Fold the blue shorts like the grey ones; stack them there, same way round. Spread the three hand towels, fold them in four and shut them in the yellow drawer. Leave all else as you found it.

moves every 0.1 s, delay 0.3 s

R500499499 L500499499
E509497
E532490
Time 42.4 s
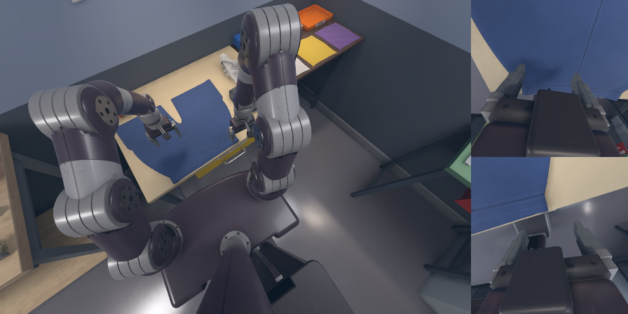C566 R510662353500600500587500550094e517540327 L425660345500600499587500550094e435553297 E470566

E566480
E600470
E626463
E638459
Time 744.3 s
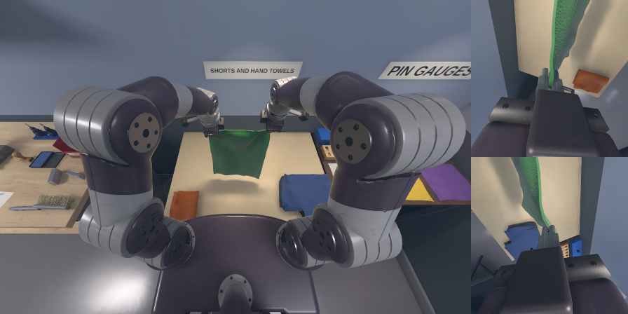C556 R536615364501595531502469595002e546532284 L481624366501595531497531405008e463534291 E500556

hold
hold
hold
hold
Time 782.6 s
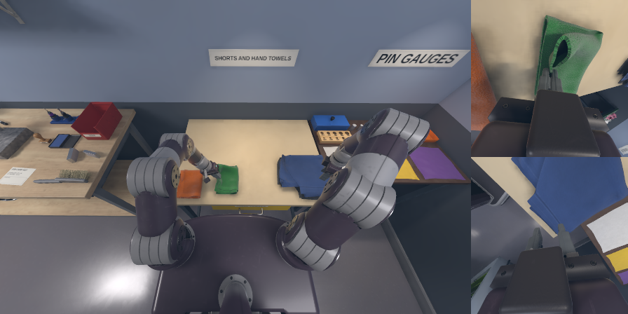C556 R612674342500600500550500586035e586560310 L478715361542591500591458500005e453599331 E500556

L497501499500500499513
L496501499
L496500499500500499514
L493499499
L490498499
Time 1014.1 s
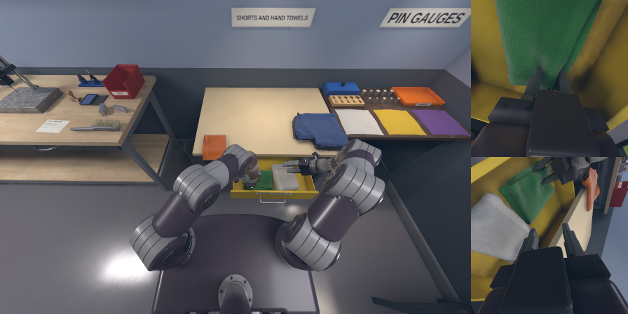C556 R572687362423557529446418519051e594595318 L524723354500598518499518402034e504604321 E500556

L500500501497500499506
L499499502
L499499503499500500506
L499500503
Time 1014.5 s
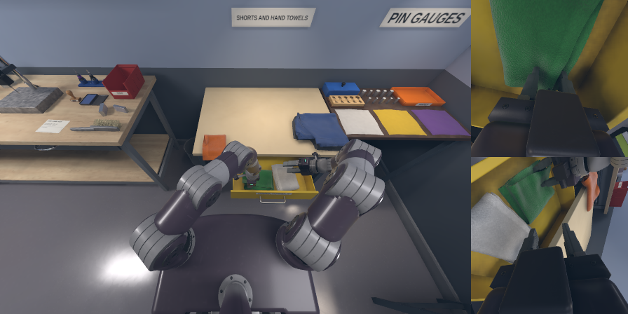C556 R572688362423557529446418519051e594595318 L524724354500600508499508400041e504604324 E500556

L499500503
hold
hold
L500498500
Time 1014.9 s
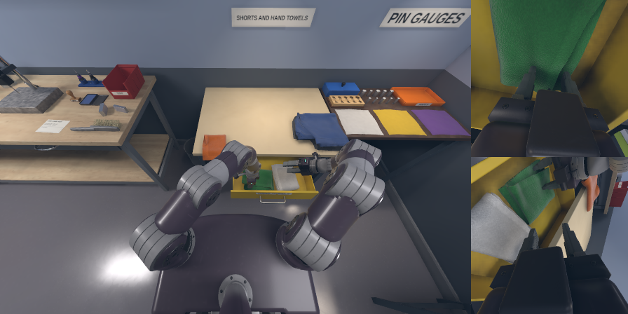C556 R572687362423557529446418519051e594595318 L524724356500600506499506400052e503605326 E500556

L500496500
L499494500499500500500
L499494499
L499496499499500500500
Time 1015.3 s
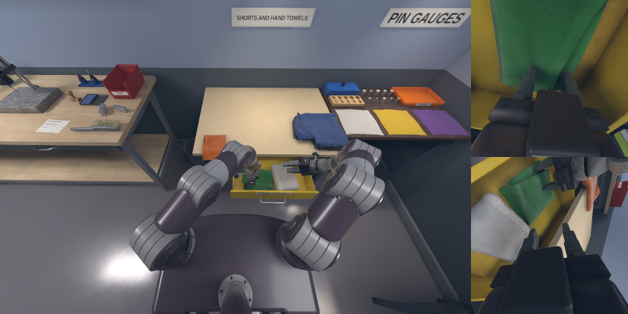C556 R572687362423557529446418519051e594595318 L524723356500600506499506400052e503605326 E500556

hold
hold
L497498495501500500486
L494498490502500500473
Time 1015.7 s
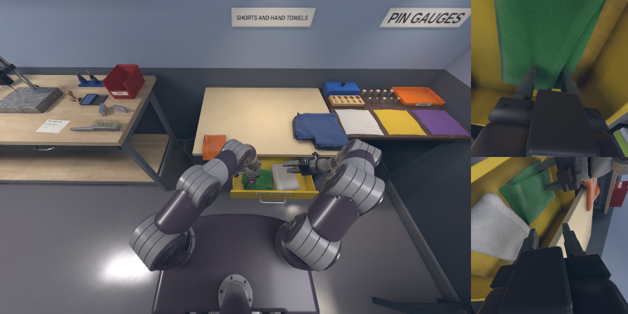C556 R572688362423557529446418519051e594595318 L524722356500600505499505400052e502604326 E500556

L493499487503500499500
L493501487504500499497
L495501491
L498502496
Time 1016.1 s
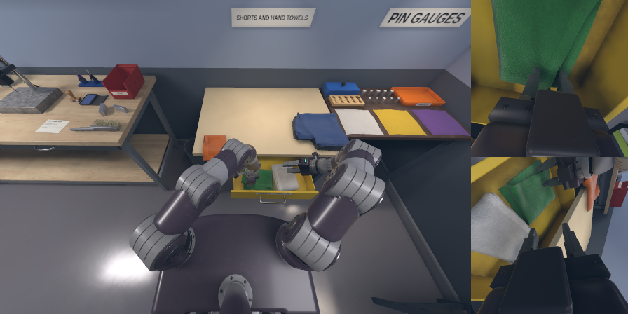C556 R572688362423557529446418519051e594595318 L523721355500600506499506400026e503602325 E500556

L499503499
L500503499
hold
L499501499501500500503
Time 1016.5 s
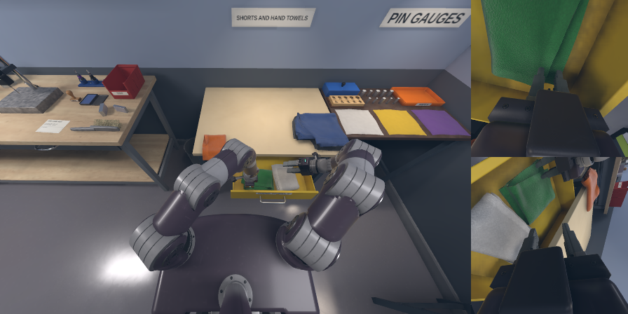C556 R572687362423557529446418519051e594595318 L521722351501600510499510400023e503601324 E500556

hold
hold
hold
hold
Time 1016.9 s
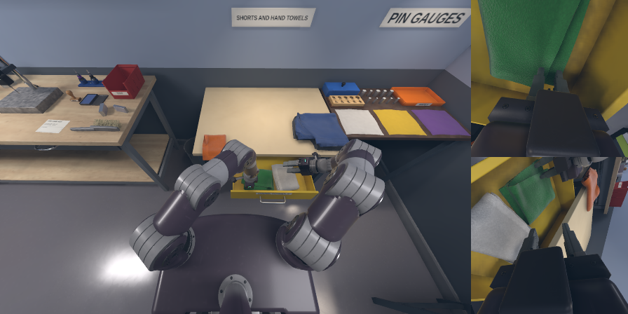C556 R572688362423557529446418519051e594595318 L521723351500599510499510401026e503602324 E500556

hold
L499499499501499500500
L499499499503499500493
L499500498503500500500
L500500497503500500497
L499499497503500500500
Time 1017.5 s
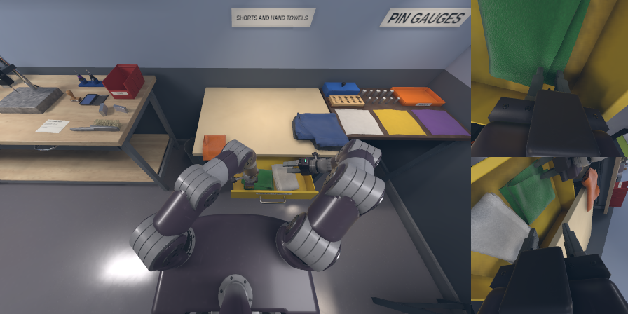C556 R572688362423557529446418519051e594595318 L521723351500599511499511401026e503602323 E500556

L499499497503500500495
L499500496503500500500
L499500494504500500497
L499501493505500500500
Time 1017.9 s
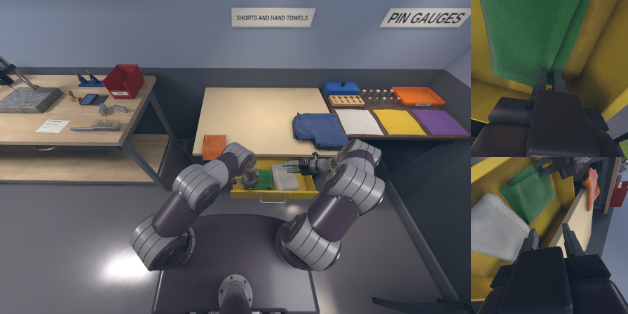C556 R572688362423557529446418519051e594595318 L521723351500599516499516401017e503602321 E500556

L498501494506499500500e497507485
L498502496505499500500
hold
hold
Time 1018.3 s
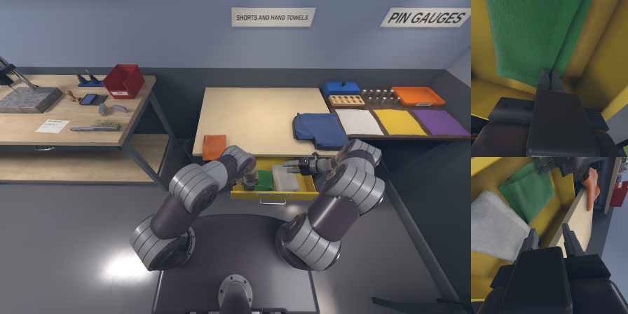C556 R572688362423557529446418519051e594595317 L522723350501598519498519402007e502602317 E500556

L499502500503499500505
hold
L500502499
L500502499502500500497
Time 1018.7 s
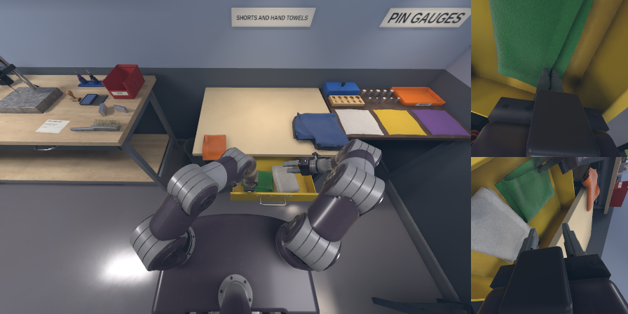C556 R572688362423557529446418519051e594595318 L521723349500598522499522402007e502602316 E500556

hold
L500501499502499500505
L500499500500499499500
L500496501498499499510
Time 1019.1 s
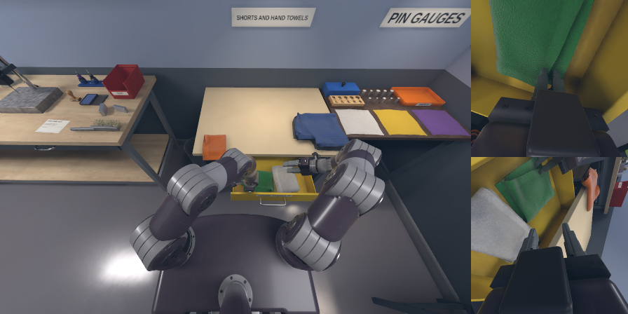C556 R572688362423557529446418519051e594595318 L521723349500598522499522403009e502603316 E500556

L502492505495500500500
L502491508493500500519
L506492510493500500500
L513493512494500500518
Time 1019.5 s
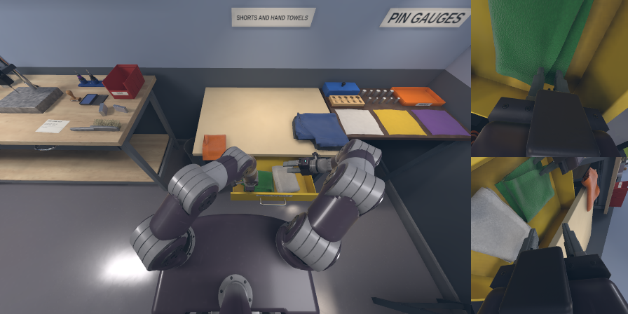C556 R572687362423557529446418519051e594595318 L521722349500598520499520402024e503602317 E500556

L519494513494500499500
L522496514495500499512
L522499515496500500500
L520501515497500500507
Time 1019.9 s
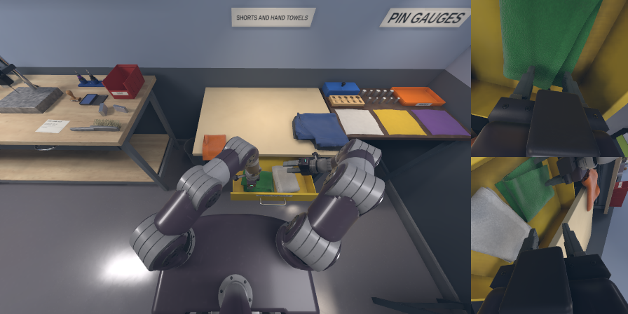C556 R572688362423557529446418519051e594595318 L525719353500599510499510401061e505599324 E500556

L515503513498500499500
L511504510498500499500
L505502505
L501500501
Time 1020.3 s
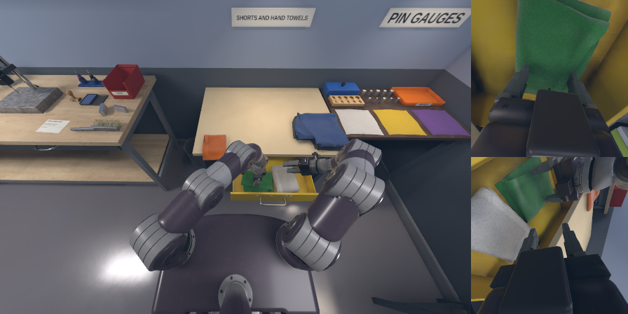C556 R572687362423557529446418519051e594595318 L534719360500600503499503400080e506606325 E500556

hold
hold
L499500500
L499503500
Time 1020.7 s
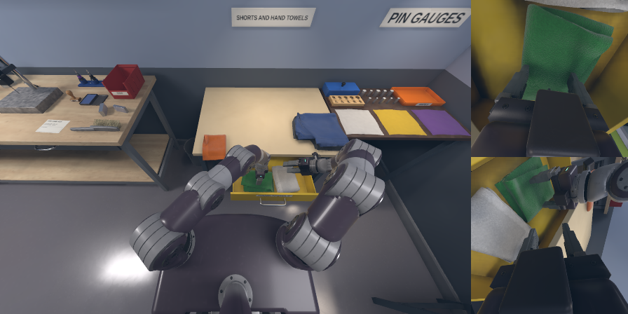C556 R572687362423557529446418519051e594595318 L537720363500600501499501400080e506612326 E500556

L499505499
L499505499
L500504499
L499504499
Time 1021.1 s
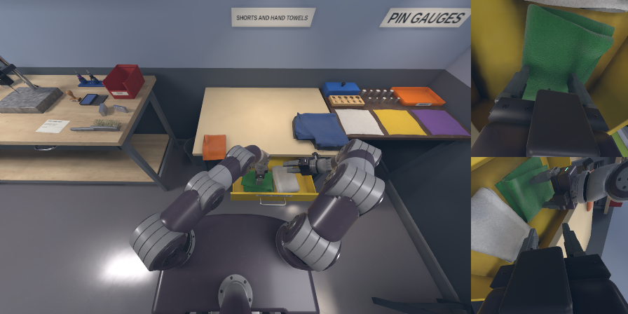C556 R572687362423557529446418519051e594595318 L537721363500600501499501400080e506612326 E500556

L499505499
L499499499
hold
hold
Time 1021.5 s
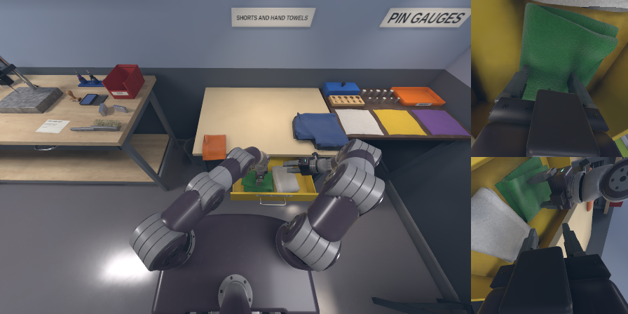C556 R572687362423557529446418519051e594595318 L537723363500600501499501400080e506615326 E500556

hold
hold
hold
hold
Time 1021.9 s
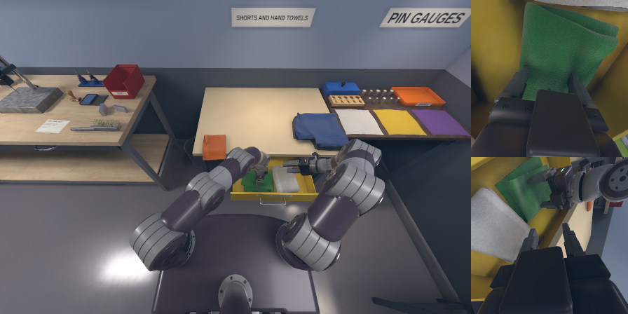C556 R572687362423557529446418519051e594595318 L537723363500600501499501400080e506615326 E500556

L499499501
L499499502
L499500505
L500500508
L500499510
L499499511
L499499512
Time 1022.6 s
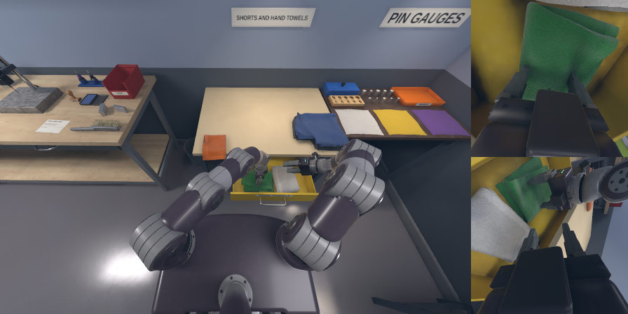C556 R572687362423557529446418519051e594595318 L537723364500600501499501400080e505616326 E500556

L499500510
L499500508
L499500505
L499499503
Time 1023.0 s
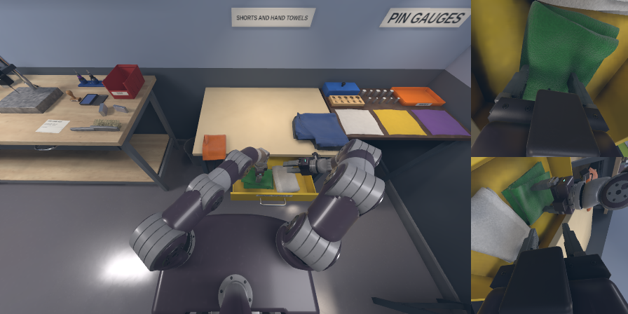C556 R572687362423557529446418519051e594595318 L537723369500600501499501400080e504620327 E500556

hold
hold
L499494498
L497489496500500500490
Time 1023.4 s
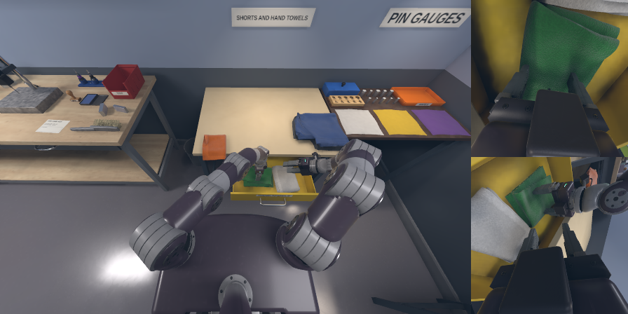C556 R572687362423557529446418519051e594595318 L537723371500600501499501400080e502624327 E500556

L494488492
L490491488501500500485
L486493485502500500500
L483495483502500501488
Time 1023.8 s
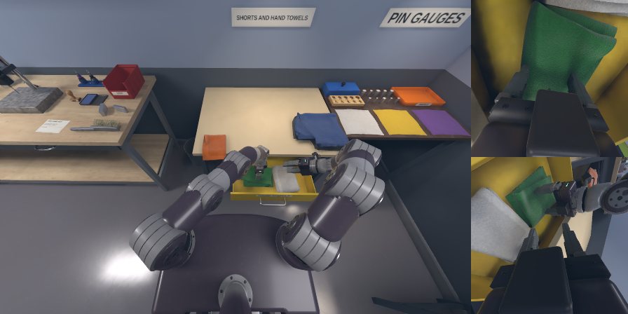C556 R572688362423557529446418519051e594595318 L537721371500600501499501400072e503620327 E500556

L481497482503500501500
L481498482503500500487
L481501483503500500500
L483504485503500500494
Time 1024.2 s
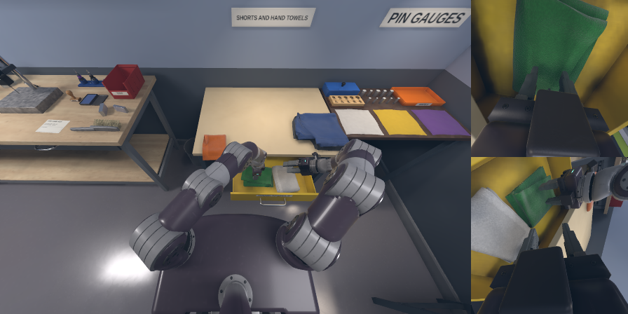C556 R572687362423557529446418519051e594595318 L531719365500600504499504400045e503608328 E500556

L486506487503500500500
L490506490503500500500
L494506494
L497505498
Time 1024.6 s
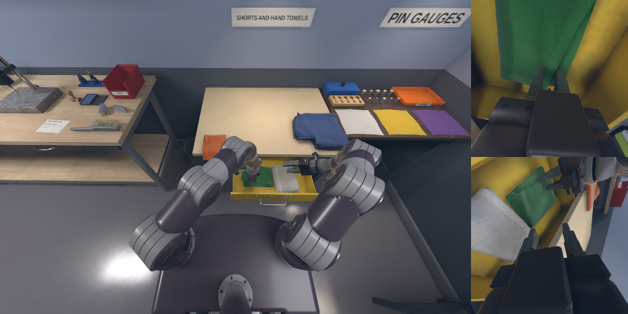C556 R572687362423557529446418519051e594595318 L524719359500600508499508400026e503601327 E500556

L499504499
L500503500
L500502499
L499501499
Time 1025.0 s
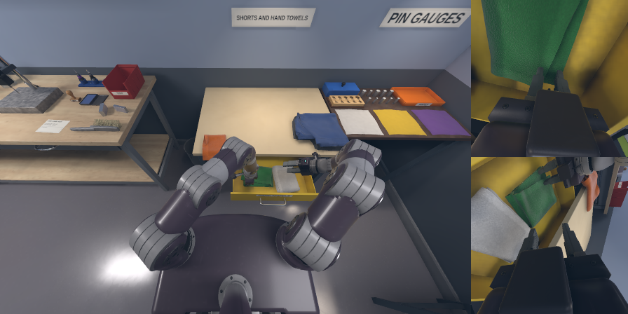C556 R572687362423557529446418519051e594595318 L521722356500599511499511401026e503602327 E500556

L499501499
hold
hold
hold
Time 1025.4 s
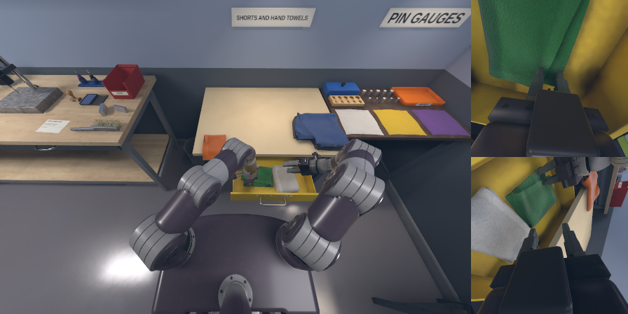C556 R572687362423557529446418519051e594595318 L522723356500599511499511401026e503603327 E500556

L499499498501500500493
L499499497502500500500
L499499497503500500497
L499499497503500500492
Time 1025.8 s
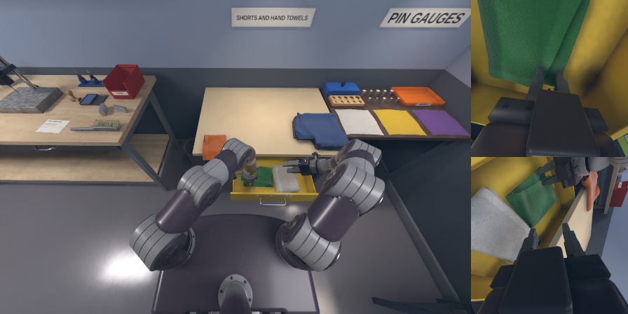C556 R572687362423557529446418519051e594595318 L521724356500599511499511401025e503603327 E500556

L499499497503500500500
L499500497503500500500
L499500497
hold
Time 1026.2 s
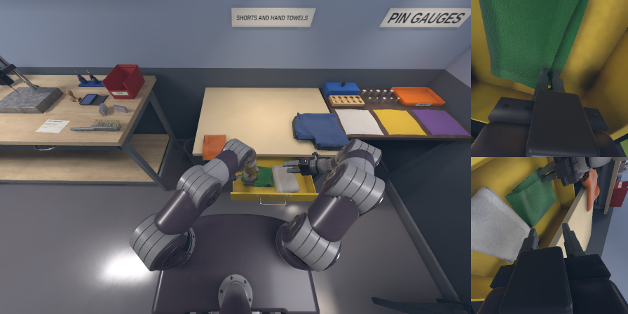C556 R572687362423557529446418519051e594595318 L521723356500599515499515401011e503603325 E500556

hold
L499500499500500500503
L499499499
L499496498500500500496
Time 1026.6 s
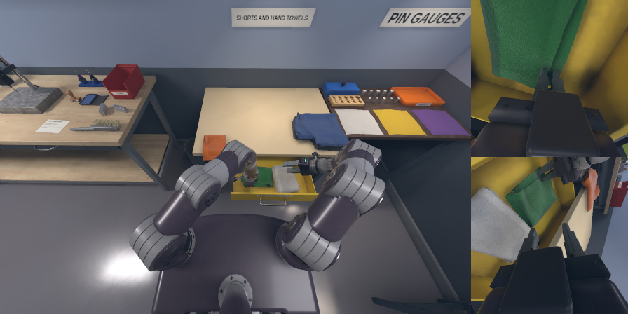C556 R572687362423557529446418519051e594595318 L521724355500599517499517401011e503603324 E500556

L499494498
L499495498499500500504
L499496498497500500511
L499499499496500500500
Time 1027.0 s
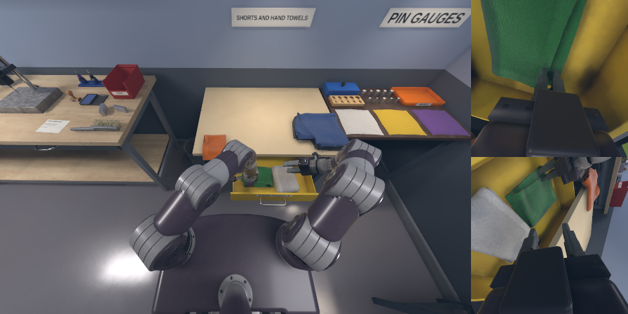C556 R572687362423557529446418519051e594595318 L521723355500599517499517401010e503602324 E500556

L499502499496500500500
L499503499
L499503500
L499502499
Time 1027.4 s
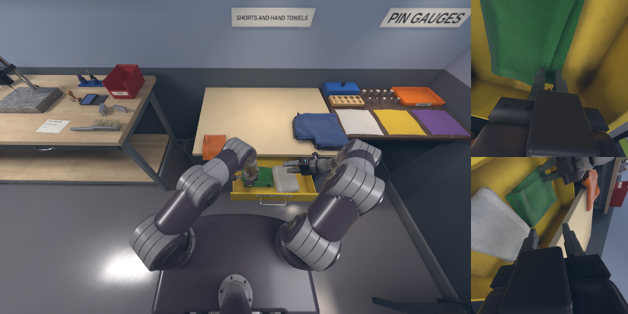C556 R572687362423557529446418519051e594595318 L521722355500599513499513401021e504601325 E500556

L500501499501500500495
L500500498502500500500
L499500497502500500492
L499500496502500500500
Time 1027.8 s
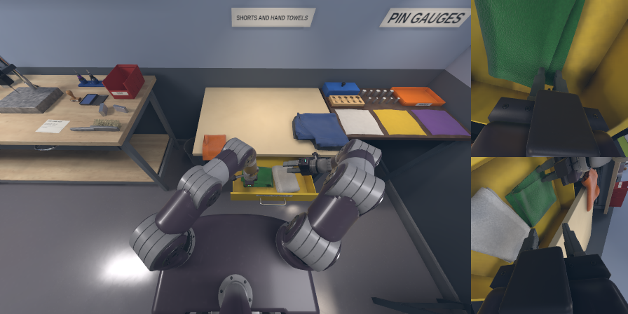C556 R572687362423557529446418519051e594595318 L521723354500599512499512401021e504602326 E500556

L499500496502500500496
L499500496504500500500
L499500495505500500504e501501491
Le501500494
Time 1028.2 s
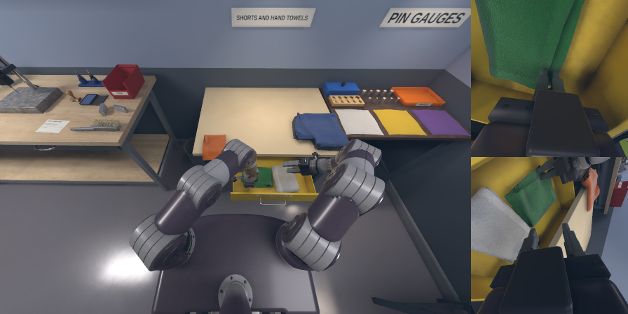C556 R572687362423557529446418519051e594595318 L521724354500599515499515401004e504602325 E500556

hold
hold
hold
hold
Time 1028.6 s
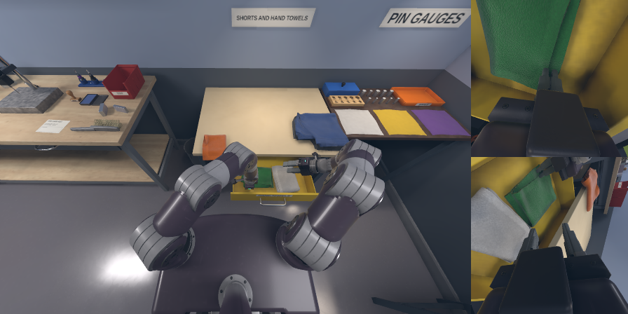C556 R572687362423557529446418519051e594595318 L521724353500598519499519402006e504602322 E500556

hold
L500496498500500499500
L500493499499500499513
L499493503496500499500
L498495506493500500516
L498498507493500500500
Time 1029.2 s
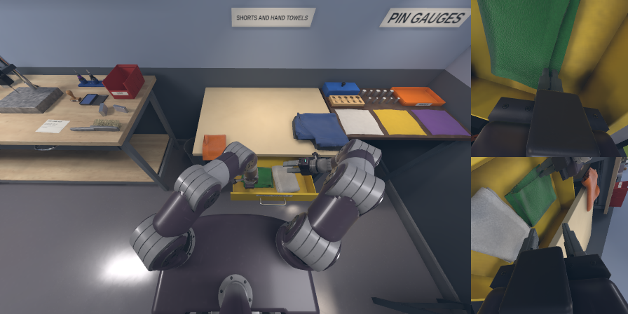C556 R572687362423557529446418519051e594595318 L522723353500598519499519402006e504602322 E500556

L499501505495500500500
L500503503
L500503500
L499503499
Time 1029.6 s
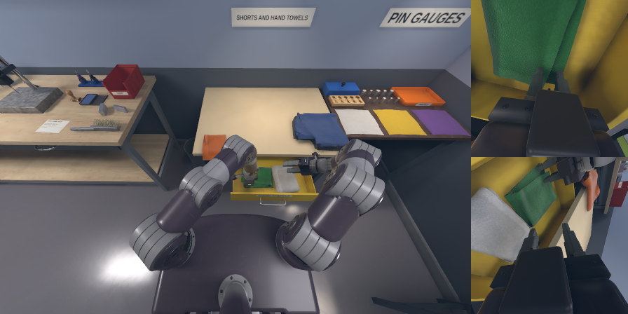C556 R572688362423557529446418519051e594595318 L521722355500599510499510401027e504600327 E500556

L499503499500500499495
hold
L500500498501500500496
L500499496502500500500
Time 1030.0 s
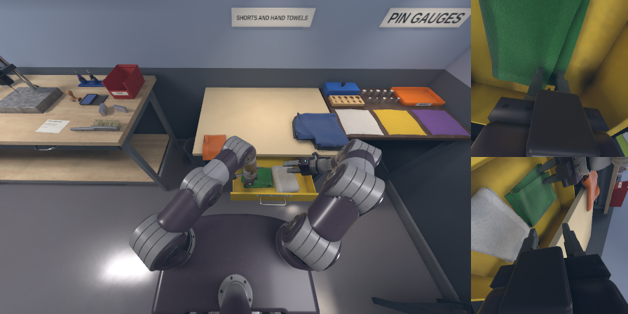C556 R572687362423557529446418519051e594595318 L521723355500600509499509400027e503602328 E500556

L500500496502500500495
L499500497502500500500
L499500497503500500494
L499500496504500500500
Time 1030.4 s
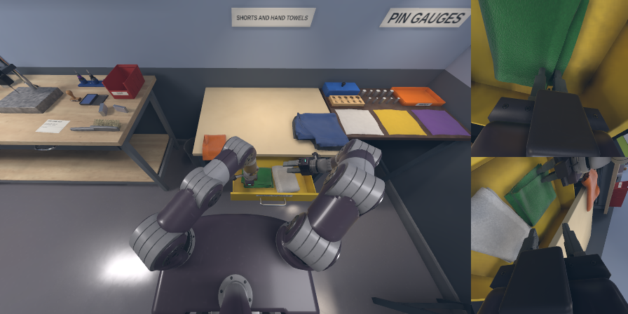C556 R572687362423557529446418519051e594595318 L521724355501599511500511401014e504602327 E500556

L499500495504500500500
L499500495
hold
hold
